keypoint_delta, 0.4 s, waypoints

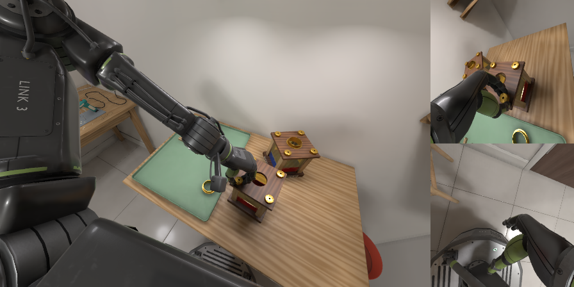R 268 979 -258, -37 77 52, 52 64 -57, 96, tips 15 -12 123, 21 106 124, 4 106 125, -13 107 122, -28 104 102. L 74 408 215, -1 100 -1, -99 -1 -17, 18, tips 16 -30 124, 24 -62 125, 6 -63 125, -10 -40 64, -21 -39 58. Base. Head 19 48. Camera 1424, 0 74 67, 100 0 0

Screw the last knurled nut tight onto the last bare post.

R500500500i500500500r500500500 L499500500517499509486499493t501477492i498511496m499512495r500500496l501500497 B500500500
